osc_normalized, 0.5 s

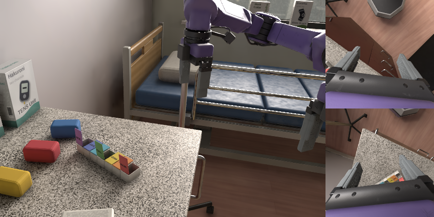R 406 -424 197, 0 0 -100, 0 100 0, 94. L 357 -31 215, 0 0 -100, 0 100 0, 94. Camera 752 189 478, -35 -82 -45, -93 37 4

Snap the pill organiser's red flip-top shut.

[0.212, 0.089, -0.068, 0.005, -0.066, 0.060, 0.70, 0.000, 0.000, 0.000, 0.000, 0.000, 0.000, -1.00]
